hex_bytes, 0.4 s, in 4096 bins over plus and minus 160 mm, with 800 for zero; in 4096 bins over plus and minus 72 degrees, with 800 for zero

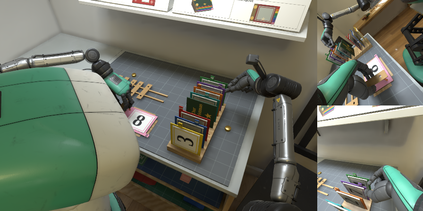R 227 500 570, -58 75 33, 48 -1 88, 4, tips 15 33 125, 16 61 125, 6 44 74, -10 40 66, -22 39 59. L -179 593 592, 1 100 0, -87 1 50, 20, tips 14 -29 124, 23 -64 125, 6 -64 125, -10 -43 56, -22 -42 51. Base. Camera 667, -4 71 70, 100 6 0

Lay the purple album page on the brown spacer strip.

81180183D804805803F4C8008008008008008008008008008008008008008008008057F680D7FD8107EAF2B8038027FE8087F17F7800800800800800800800800800800800800
